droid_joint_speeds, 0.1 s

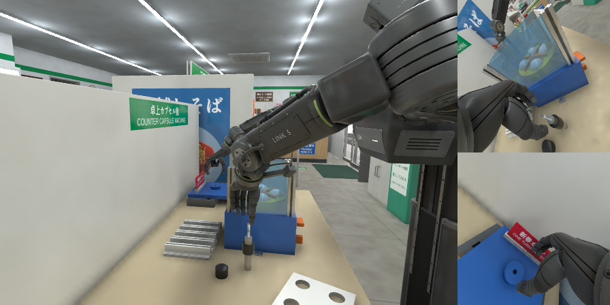R joints 93 50 -121 74 74 -31 41, 644 -345 881, 1 0 -100, 100 -1 1, 58, tips 13 4 105, 19 74 105, 5 75 105, -8 33 56, -18 33 50. L joints 100 60 -124 111 112 -34 -43, 449 184 903, 0 0 -100, -26 97 0, 44, tips 13 -11 104, 18 -68 105, 4 -68 105, -11 -68 102, -23 -70 92. Torso joints 729. Base. Camera 412 766 1142, 15 -98 -14, -99 -15 1

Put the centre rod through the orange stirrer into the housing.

[0.00, 0.00, 0.00, 0.00, 0.00, 0.00, 0.00, 0.28, 0.000, 0.000, 0.000, 0.000, 0.000, 0.000, 0.000, 0.000, 0.000, 0.000, 0.000, 0.000, 0.000, 0.000, 0.000, 0.00, 0.00, 0.00, 0.00, 0.00, 0.00, 0.00, 0.46, 0.000, 0.000, 0.000, 0.000, 0.000, 0.000, 0.000, 0.000, 0.000, 0.000, 0.000, 0.000, 0.000, 0.000, 0.000, 0.000, 0.000, 0.000, 0.00]
